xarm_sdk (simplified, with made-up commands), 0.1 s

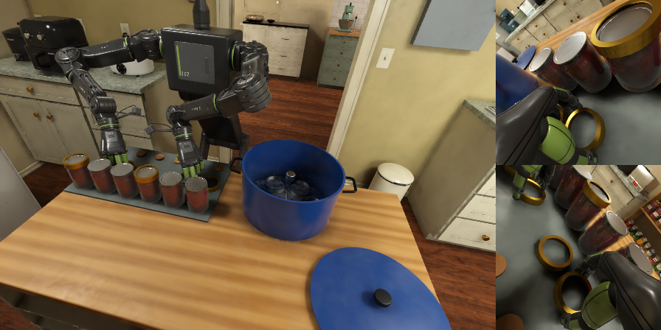R 437 -143 26, -1 0 -100, 73 68 0, 66, tips 15 8 125, 24 89 126, 6 88 126, -10 40 65, -21 39 59. L 416 107 25, 1 2 -100, -73 -69 -2, 67, tips 15 -3 125, 24 -86 125, 6 -85 125, -10 -40 66, -22 -39 60. Base. Camera 995 482 596, -77 -21 -60, -30 95 5
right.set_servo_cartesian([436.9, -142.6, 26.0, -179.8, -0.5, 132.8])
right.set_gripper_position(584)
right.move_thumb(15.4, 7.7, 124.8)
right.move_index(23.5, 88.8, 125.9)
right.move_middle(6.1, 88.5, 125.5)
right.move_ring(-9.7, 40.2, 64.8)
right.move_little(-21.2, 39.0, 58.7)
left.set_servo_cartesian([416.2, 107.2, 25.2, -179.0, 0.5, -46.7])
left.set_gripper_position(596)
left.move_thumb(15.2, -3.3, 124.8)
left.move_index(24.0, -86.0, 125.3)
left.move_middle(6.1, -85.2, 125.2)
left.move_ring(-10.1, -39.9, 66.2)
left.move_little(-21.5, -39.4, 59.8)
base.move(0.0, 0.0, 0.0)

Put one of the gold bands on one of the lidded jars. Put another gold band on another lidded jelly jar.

right.set_servo_cartesian([436.9, -142.6, 53.2, -179.8, -0.5, 132.8])
right.set_gripper_position(443)
right.move_thumb(16.4, 32.0, 121.7)
right.move_index(22.5, 77.2, 125.9)
right.move_middle(6.0, 75.4, 123.5)
right.move_ring(-9.7, 40.2, 61.8)
right.move_little(-20.4, 38.9, 56.3)
left.set_servo_cartesian([416.0, 106.9, 52.5, -179.0, 0.5, -46.7])
left.set_gripper_position(438)
left.move_thumb(16.1, -28.8, 122.8)
left.move_index(23.0, -74.2, 124.8)
left.move_middle(6.1, -76.1, 123.8)
left.move_ring(-10.1, -40.3, 63.7)
left.move_little(-20.6, -39.4, 57.8)
